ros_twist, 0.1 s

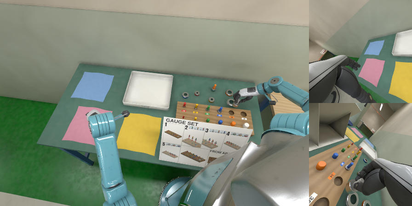R 179 -602 956, 7 2 -100, 88 46 7, 3, tips 16 37 124, 21 57 125, 3 55 125. L 559 83 1191, 0 0 -100, -100 0 0, 96, tips 15 12 123, 21 -106 124, 4 -106 125. Base. Camera 201 138 1834, 35 -38 -86, -75 -66 -2

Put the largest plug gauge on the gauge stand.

right_twist: {linear: {x: -0.190, y: -0.003, z: -0.024}, angular: {x: 0.00, y: 0.03, z: 0.27}}
right_gripper: {position: 0.000}
right_thumb: {thumb_x: 0.000, thumb_y: 0.000, thumb_z: 0.000}
right_index: {index_x: 0.000, index_y: 0.000, index_z: 0.000}
right_middle: {middle_x: 0.000, middle_y: 0.000, middle_z: 0.000}
left_twist: {linear: {x: 0.000, y: 0.000, z: 0.000}, angular: {x: 0.00, y: 0.00, z: 0.00}}
left_gripper: {position: 0.096}
left_thumb: {thumb_x: 0.000, thumb_y: 0.000, thumb_z: 0.000}
left_index: {index_x: 0.000, index_y: 0.000, index_z: 0.000}
left_middle: {middle_x: 0.000, middle_y: 0.000, middle_z: 0.000}
cmd_vel: {linear: {x: 0.000, y: 0.000}, angular: {z: 0.00}}
